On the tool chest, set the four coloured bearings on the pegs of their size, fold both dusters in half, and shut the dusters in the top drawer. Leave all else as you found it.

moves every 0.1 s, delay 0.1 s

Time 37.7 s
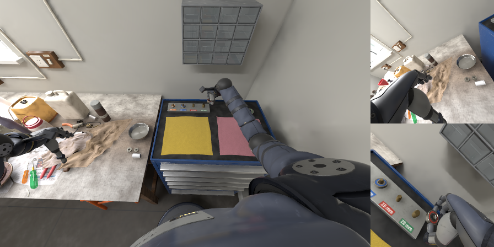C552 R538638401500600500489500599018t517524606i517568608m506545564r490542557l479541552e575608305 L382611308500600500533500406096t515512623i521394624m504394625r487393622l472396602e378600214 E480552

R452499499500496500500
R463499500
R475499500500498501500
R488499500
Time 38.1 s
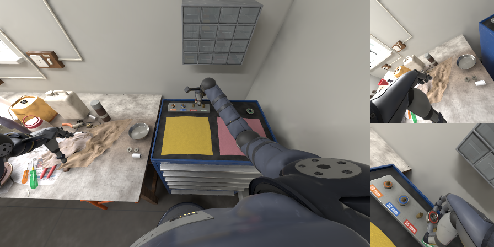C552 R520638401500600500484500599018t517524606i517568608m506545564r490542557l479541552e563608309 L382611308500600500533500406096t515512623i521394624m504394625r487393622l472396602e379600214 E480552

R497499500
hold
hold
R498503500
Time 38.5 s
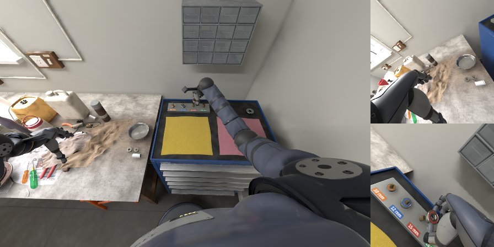C552 R518638401500600500483500599018t517524606i517568608m506545564r490542557l479541552e561608310 L382611308500600500533500406096t515512623i521394624m504394625r487393622l472396602e378600214 E480552

R495506500
R494510500
R495512500
R497514500
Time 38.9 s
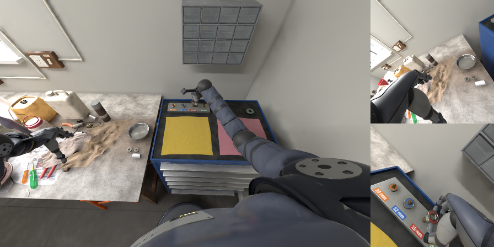C552 R516641401500600500483500599018t517524606i517568608m506545564r490542557l479541552e560608309 L382611308500600500533500406096t515512623i521394624m504394625r487393622l472396602e378600214 E480552

R499515500
R499514500
R500513499
R500510500
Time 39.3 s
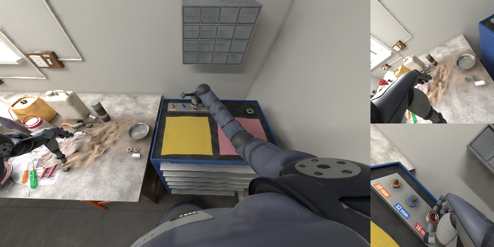C552 R515648402500600500483500599018t517523606i517568608m506545564r490542557l479541552e559610308 L382611308500600500533500406096t515512623i521394624m504394625r487393622l472396602e378600214 E480552

R500507500
R500503500
hold
hold
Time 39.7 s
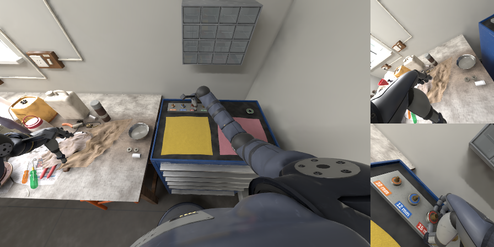C552 R515650402500600500483500599018t517523606i517568608m506545564r490542557l479541552e558610308 L382611308500600500533500406096t515512623i521394624m504394625r487393622l472396602e378600214 E480552

Rt499501499i501496498
R500499500t500501500i500499500
R500494500t500499500i500501500
R500485500t500498500i500502500
R502472500t500496501i500503500
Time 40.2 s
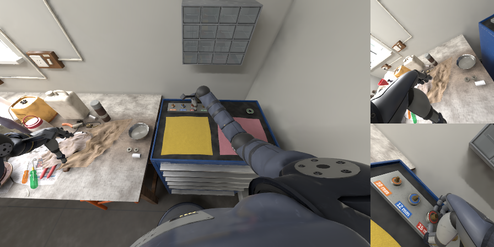C552 R515649401500600500483500599019t517523607i517569608m506545564r490542557l479541552e558610308 L382611308500600500533500406096t515512623i521394624m504394625r487393622l472396602e378600214 E480552

R505463500t498495501i499504500
R507466500t499496500i499506500m500499504r500500503l500500502
R508476500m500500506r500499504l500500503
R505488499m500500506r500499503l501498505
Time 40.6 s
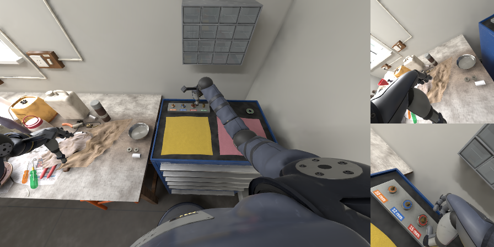C552 R517636402500600500483500599026t516518607i516573608m506544565r490542558l478541552e561608310 L382611308500600500533500406096t515512623i521394624m504394625r487393622l472396602e378600214 E480552

Rm500500506r500500502l500499503
Rr500500502
Rm500499503l500500502
Rr500500502
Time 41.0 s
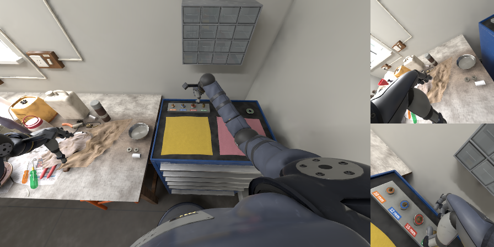C552 R518633401500600500483500599028t516517607i516576608m506544573r490541562l478540557e561607311 L382611308500600500533500406096t515512623i521394624m504394625r487393622l472396602e378600214 E480552

Rt501499503i500503505m500500505r500500502
Rt502492512i501512514m499501520r500500502l500499501
Rt500481516i503522516m498529544
Rt497474512i505523510m500555545r500499502
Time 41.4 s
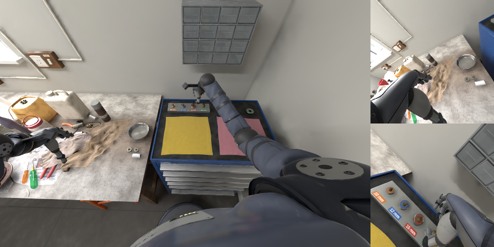C552 R518633401500600500483500599036t518513615i516585618m506543587r490541565l478539559e561607311 L382611308500600500533500406096t515512623i521394624m504394625r487393622l472396602e378600214 E480552

Rt499480505i505513503m501554529l501500501
Rt500489501i505504501m502535509
Rt500496500i503503500m501517500
hold
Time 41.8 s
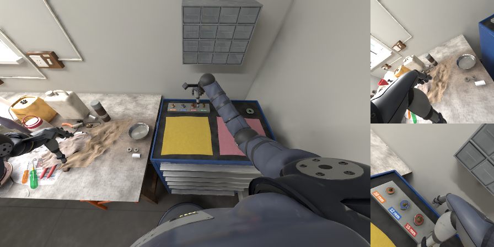C552 R518633401500600500483500599096t516489623i523604625m506600626r490540566l479539560e561607311 L382611308500600500533500406096t515512623i521394624m504394625r487393622l472396602e378600214 E480552

hold
R509500499500501500500t499503501i500496501m500496500
R520500498500502500500t500512501i500488501m500488500
R535501496500503500500t500515501i500488500m500488500
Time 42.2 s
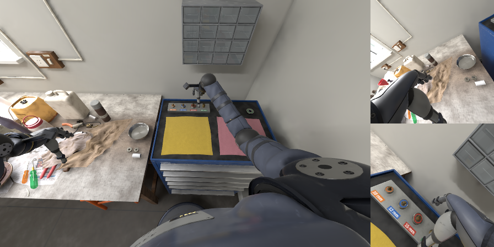C552 R521633401500600500484500599096t515490624i523602626m506603625r490540566l479539560e562607310 L382612308500600500533500406096t515512623i521394624m504394625r487393622l472396602e379600214 E480552

R546502495500504500500t500512500m500488500
R552502494500505500500t500510500i500492499m500489500e534501487
R553501494500505500500t500504500i500498500m500496500
R554501494500505500500t500515499i500491500m500492499r500501498l500500498
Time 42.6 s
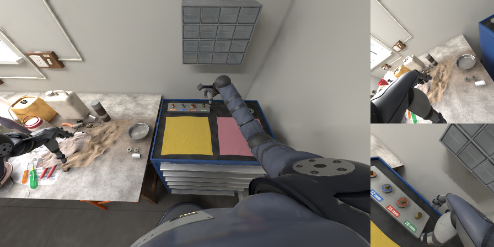C552 R540633399500600500490500600067t515506625i523589625m506588625r490540566l479539560e574608305 L382611308500600500533500406096t515512623i521394624m504394625r487393622l472396602e378600214 E480552

R553502494500505500500t500502500i500499500m500499500r499500500l500499500
R553502494500505500500t500513499i500492500m500492499r500500498l500500499
R553501494499505500500t500495500i501500500m500500501r500500501l500500501
R554501494499505499500t500496500
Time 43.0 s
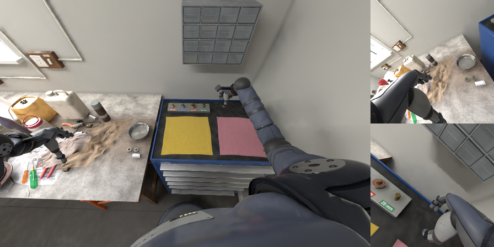C552 R564634396500600500498500600052t515516624i523583625m506582625r490540565l479539559e587607298 L382611308500600500533500406096t515512623i521394624m504394625r487393622l472396602e378600214 E480552

R554502494500505499500i500502500m500503500
R553502494500506500500
R553502494500506500500
R552502494500505500500
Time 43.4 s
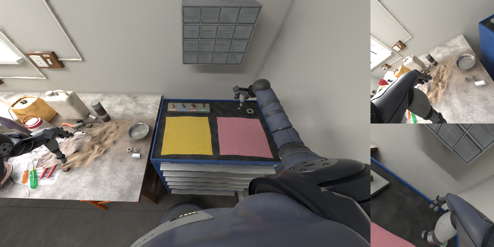C552 R587635393500600500506500600060t515510624i524584625m506584625r490540566l479539560e597605292 L382611308500600500533500406096t515512623i521394624m504394625r487393622l472396602e378600214 E480552

R549501494500504500500
R538501495500504500500
R526501497
R512500499500501499500
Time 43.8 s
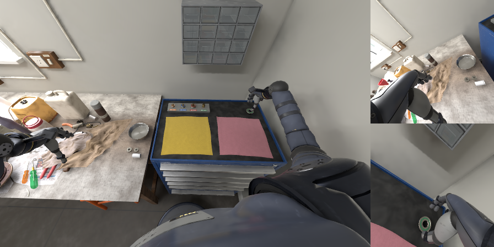C552 R605635390499600500512500599060t515510624i523584625m506585625r490540566l479539560e604601288 L382611308500600500533500406096t515512623i521394624m504394625r487393622l472396602e378600214 E480552

R503499500
hold
hold
R500505500
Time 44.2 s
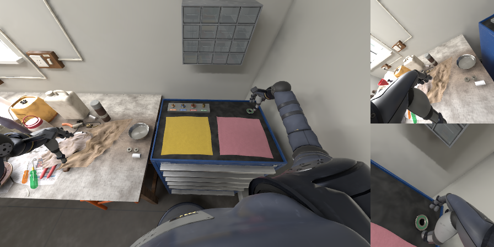C552 R608635390500600500513500599060t515510624i523584625m506585625r490540566l479539560e605601287 L382611308500600500533500406096t515512623i521394624m504394625r487393622l472396602e378600214 E480552

R500512500
R500519499
R500524499
R500523500
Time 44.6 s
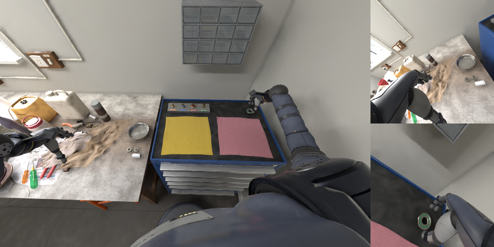C552 R608641390500600500513500599060t515510624i523584625m506585625r490540566l479539560e604602287 L382611308500600500533500406096t515512623i521394624m504394625r487393622l472396602e378600214 E480552

R500519500
R499513500
R500509499
R500504500
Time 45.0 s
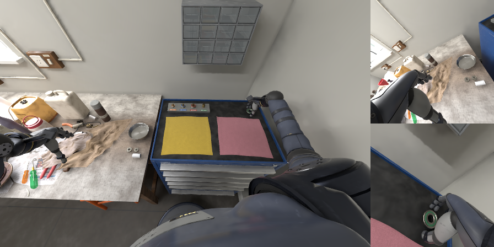C552 R607649390500600500513500599060t515510624i523584625m506585625r490540566l479539560e602604286 L382611308500600500533500406096t515512623i521394624m504394625r487393622l472396602e378600214 E480552

hold
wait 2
Rt500506500i500495500m500495500
hold
hold
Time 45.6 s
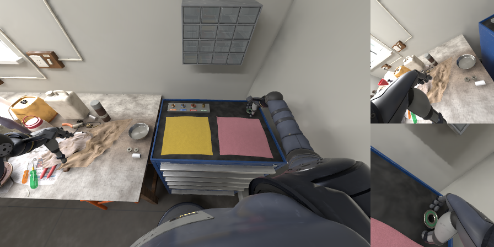C552 R607649390500600500513500599059t515510624i523584625m506584625r490540566l479539560e602605287 L382611308500600500533500406096t515512623i521394624m504394625r487393622l472396602e378600214 E480552

Rt500505500i500495500m500495500
Ri500495500
Rt500504500i500495500m500496500
Rt500504500i500495500m500496500
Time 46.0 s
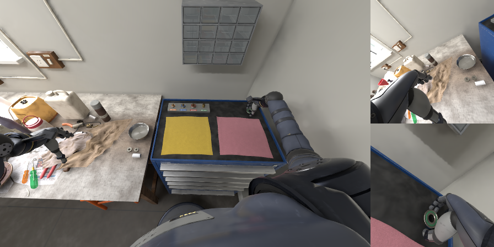C552 R607649390500600500513500599048t515514624i524577625m506577625r490540566l479539560e602605287 L382611308500600500533500406096t515512623i521394624m504394625r487393622l472396602e378600214 E480552

Rt500505500i500495500m500496500
Ri500495500m500496500
Rt500501500i500495500m500501500
Rt500504500i500499500m500499500
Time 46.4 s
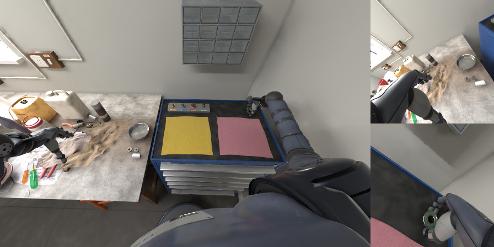C552 R607649390500600500513500599043t515516625i524572626m506574625r490540566l479539560e602605287 L382611308500600500533500406096t515512623i521394624m504394625r487393622l472396602e378600214 E480552

Rt501508499i500497499m500497499r500500498l500500498
Rt501513498i499496499m500495499r500500497
Rt501513498i499495499m500495499l501500497
Rt501513498i499494499m500494499r500500497
Rr500500497l501501497
hold
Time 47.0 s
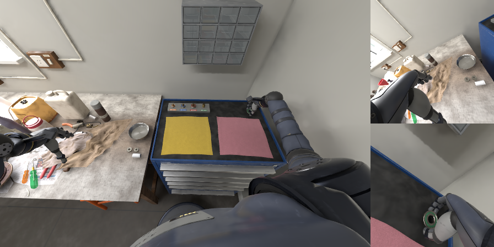C552 R607649390500600500513500599040t515517624i524572625m506573625r490540563l479539557e602605287 L382611308500600500533500406096t515512623i521394624m504394625r487393622l472396602e378600214 E480552

Rr500500497l500500498
Rl500500498
R501500500r500501497l500500498
R501498500
R499492501r500501498l500501498
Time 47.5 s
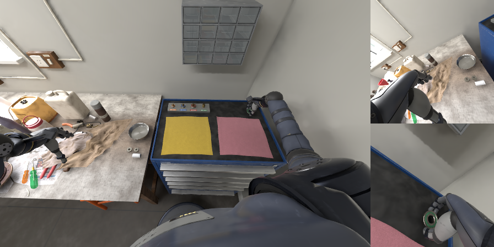C552 R607649390500600500512500599040t515517624i524572625m506573625r490540559l479540553e602605287 L382611308500600500533500406096t515512623i521394624m504394625r487393622l472396602e378600214 E480552

R497485501t500511498r499501498
R491476501t500509499i500495499m500496499
R483468501m500495499r499501499l500501499
R471469504500499500500t500511498r500502499
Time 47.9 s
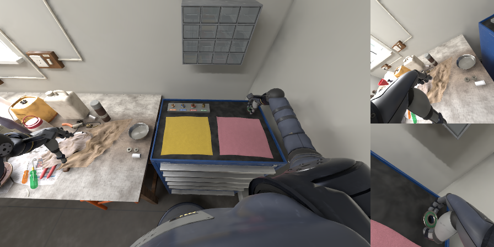C552 R606643390500600500513500599040t515517624i524572625m506573625r490542557l478541551e603603287 L382611308500600500533500406096t515512623i521394624m504394625r487393622l472396602e378599214 E480552

R458480506500497500500t500512498i499494499m500494498
R450490507500496500500t501513498
R445496507500495500500
R444498507500495501500
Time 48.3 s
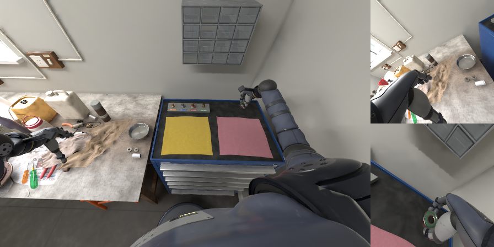C552 R589634393500600500509500600040t515517624i524572625m506573625r490543556l478542551e599604291 L382611308500600500533500406096t515512623i521394624m504394625r487393622l472396602e378600214 E480552

R444499507500495501500
R444498507500495500500
R444498507500496500500
R444499507500496500500
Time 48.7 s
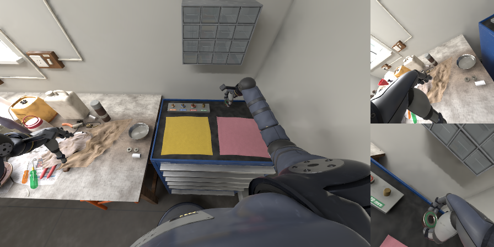C552 R565634396500600500502500600040t515517624i524572625m506573625r490543556l478542551e588607298 L382611308500600500533500406096t515512623i521394624m504394625r487393622l472396602e378600214 E480552

R445499507500495500500
R453499506500496500500
R466499504500497501500
R480499502
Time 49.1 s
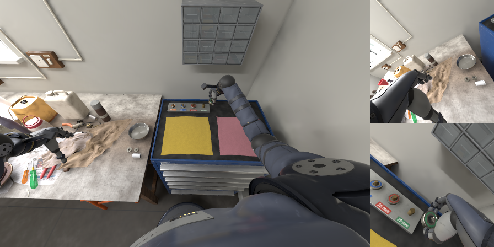C552 R542633399500600500496500600040t515517624i524572625m506573625r490543556l478542551e576608305 L382611308500600500533500406096t515512623i521394624m504394625r487393622l472396602e379599214 E480552

R492500501
hold
R501499500
hold
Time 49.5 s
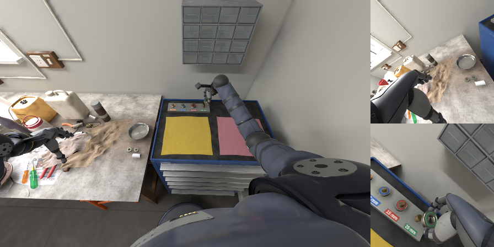C552 R536634400500600500494500600040t515517624i524572625m506573625r490543556l478542551e572608307 L382611308500600500533500406096t515512623i521394624m504394625r487393622l472396602e378600214 E480552

hold
R496501500
R493504500
R490508501
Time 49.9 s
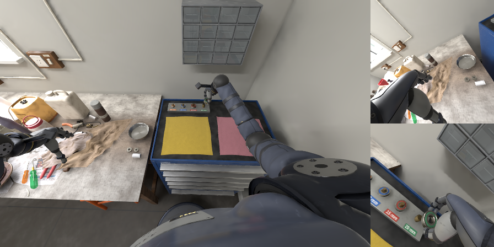C552 R536634400500600500494500600040t515517624i524572625m506573625r490543556l478542551e572608307 L382611308500600500533500406096t515512623i521394624m504394625r487393622l472396602e378600214 E480552

R489511501
R491513500
R496515500
R499515500
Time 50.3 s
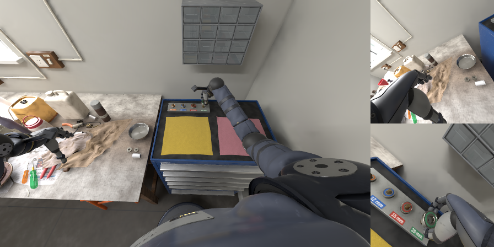C552 R532638401500600500494500600040t515517624i524572625m506573625r490543556l478542551e569609306 L382611308500600500533500406096t515512623i521394624m504394625r487393622l472396602e378600214 E480552

R500514500
R500511499
R500508499
hold
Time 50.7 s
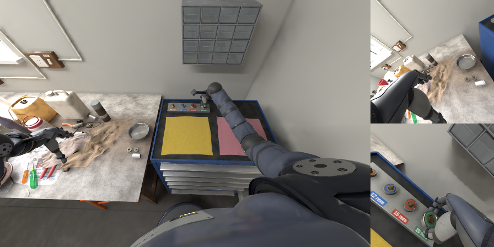C552 R532644401500600500494500600040t515517624i524572625m506573625r490543556l478542551e568610305 L382611308500600500533500406096t515512623i521394624m504394625r487393622l472396602e378600214 E480552

R500501500
hold
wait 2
Li501500500r500508501l500501501
Li502500500m501500500r500538496l502520507
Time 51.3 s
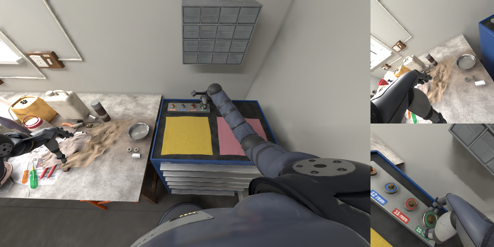C552 R532645401499600500494500600040t515517624i524572625m506573625r490543556l478542551e568611305 L382611308500600500533500406096t515512623i521394624m504394625r487393622l472396602e378600214 E480552

Lm502500500r502563471l505552499
Li502500500r502554450l507563471
Lr502528451l505543452
Lr501505472l502514460
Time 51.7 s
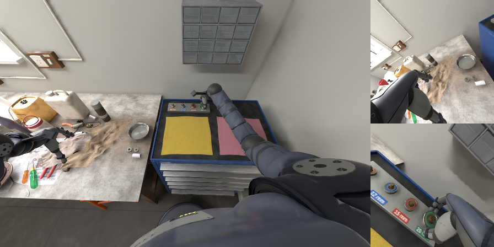C552 R532645401499600500494500600040t515517624i524572625m506573625r490543556l478542551e568611305 L382611308500600500533500406096t515512623i523395624m506394625r489459584l478457590e378600214 E480552

Ll500500484
Lr500500497l501500498
Rt500506499i500497499m500497499 L504501503t500492501i500511501m500508500l501499497
R500500500t500499500i500499500m500499500 L510502509t500488501i500515501m500512500r500500499
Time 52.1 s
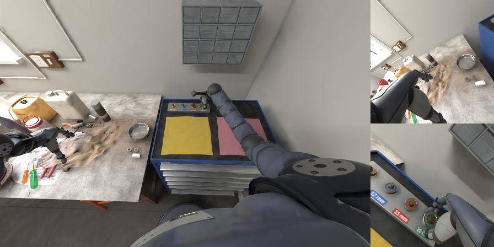C552 R532645401499600500494500600040t515517624i524572625m506573625r490543556l478542551e568611305 L383611308500600500533500406096t515512623i524395624m506394625r490460567l479462563e378600214 E480552

R500497500t500498500i500502500m500501500 L520505518500501500500t500488501i500513500m500512500
R500492500t500497500i500503500m500503500 L531508528500502500500t500488500i500511500m500512500
R500484500500499500500t500497500i500504500m500503500 L538509534500502500500t500487500i500512500m500512500
R499476500500498500500m500503500 L541509535500502500500t500487500i500511500m500512500
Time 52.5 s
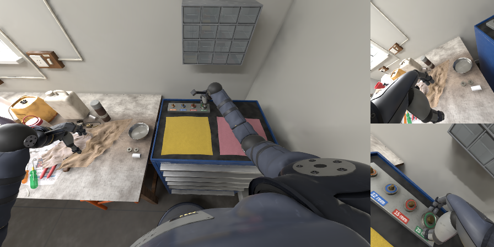C552 R532643401500600500494500600045t515515624i524574625m506575625r490543556l478542551e568610305 L393614317500600500531500405070t515497624i524413625m506410625r490460566l479460559e382603223 E480552

R494475500500495500500t500501500i500503500r500499502l500499501 L541510535t500495500i500505500m501506500
R488481499500490500500i500502500r500498506l501498505 L541510535500502500500t500496500i500502500m501505500
R482490498500486500500m500501500r500498504l500499504 L541510536501502500500t500497500i500501500m500504500
R479496498500484500500r500498506l500499503 L540510536501502500500t500494500i500504500r500500499
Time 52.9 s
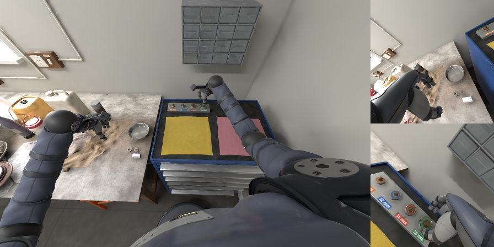C552 R528634400500600500483500599048t515515624i524578625m506578625r490542559l478540554e568608308 L411618332500600499529499404052t515488624i524421625m507419625r490460566l479460559e391607240 E480552

R478498498500482500500r500499505l501498503 L540510535501502500500t500498500i500501500r500499500
R478499498500482500500r500499505l501498503 L541510535500502500500t500493499i500504499m500504499r500500499
R482499498500485500500r500500502 L541510535500502500500t500501500i500498500m501500500r500500501
R487499499500489500500r500500501l500500502 L540510535501502500500i500498500m500499500
